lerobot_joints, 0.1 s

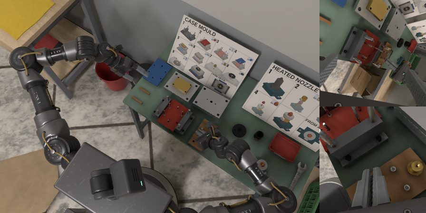R joints 68 49 -79 124 -51 -18 -92, 480 -139 66, 29 58 -76, 89 -45 0, 4. L joints 111 59 -106 113 -43 24 -8, 523 227 241, 18 -68 -71, 19 -68 71, 110. Torso joints 706. Base. Camera 82 -179 1347, 30 20 -93, 51 -86 -2
{"right_j1.pos": 68.4, "right_j2.pos": 49.2, "right_j3.pos": -79.2, "right_j4.pos": 124.0, "right_j5.pos": -51.3, "right_j6.pos": -18.0, "right_j7.pos": -91.7, "right_grip.pos": 4, "left_j1.pos": 111.3, "left_j2.pos": 59.4, "left_j3.pos": -105.5, "left_j4.pos": 113.1, "left_j5.pos": -43.3, "left_j6.pos": 23.7, "left_j7.pos": -8.1, "left_grip.pos": 100, "t1.pos": 705.7, "forward.pos": 0.0, "left.pos": 0.0, "turn_left.pos": 0.0}

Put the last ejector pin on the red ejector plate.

{"right_j1.pos": 70.0, "right_j2.pos": 49.3, "right_j3.pos": -80.6, "right_j4.pos": 124.4, "right_j5.pos": -50.9, "right_j6.pos": -17.8, "right_j7.pos": -90.8, "right_grip.pos": 0, "left_j1.pos": 111.2, "left_j2.pos": 59.4, "left_j3.pos": -105.5, "left_j4.pos": 113.1, "left_j5.pos": -43.2, "left_j6.pos": 23.6, "left_j7.pos": -8.2, "left_grip.pos": 100, "t1.pos": 706.9, "forward.pos": 0.0, "left.pos": 0.0, "turn_left.pos": 0.0}
